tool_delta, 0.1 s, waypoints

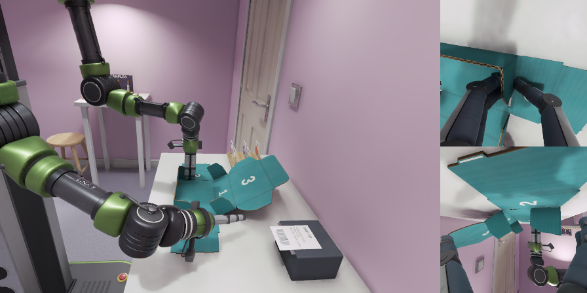R -13 428 524, 15 51 85, -99 10 12, 126, tips 0 -102 128, 12 101 130, -12 101 130. L -82 462 793, 3 96 -27, -10 28 96, 0, tips 0 6 143, 12 -8 146, -12 -8 146. Base. Camera 1304, 3 39 92, 100 -7 0

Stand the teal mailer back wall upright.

R503512512468508510500t500500500i500501499m500501499 L499501504500499500500t500480490i500526486m500527484 B500500500
